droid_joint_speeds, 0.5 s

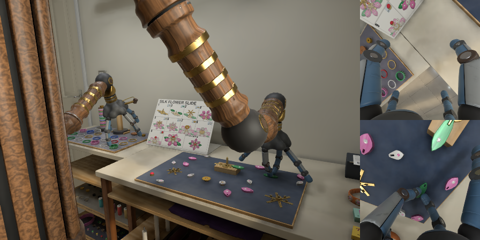R joints 51 30 -58 79 25 -96 22, 678 -382 35, -1 0 -100, 96 -27 -1, 6, tips 0 -8 180, 146 0 157, 0 17 179, -146 0 157. L joints 6 0 10 120 5 -100 76, 582 354 144, 34 0 -94, 0 -100 0, 195, tips 0 110 179, 110 0 179, 0 -110 179, -110 0 179. Torso joints 491. Base. Camera -298 -603 470, 81 55 -21, 55 -83 -4

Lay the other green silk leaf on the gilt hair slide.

[0.06, 0.04, -0.07, 0.14, 0.06, -0.10, -0.17, 1.00, 0.000, 0.002, -0.001, -0.019, 0.000, 0.015, 0.000, -0.002, -0.002, 0.025, 0.000, 0.019, 0.00, 0.00, 0.00, 0.00, 0.00, 0.00, 0.00, 0.00, 0.000, 0.000, 0.000, 0.000, 0.000, 0.000, 0.000, 0.000, 0.000, 0.000, 0.000, 0.000, 0.001, 0.000, 0.000, 0.000]
